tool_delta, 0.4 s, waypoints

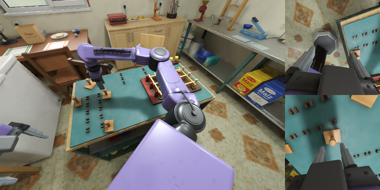R -258 436 428, 1 100 0, -21 0 98, 42. L -321 309 32, 0 100 0, 16 0 99, 94. Base. Head -52 52. Camera 560, 0 78 62, 100 0 0

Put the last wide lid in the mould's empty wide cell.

R500501551499501500500 L499500500 B500500500
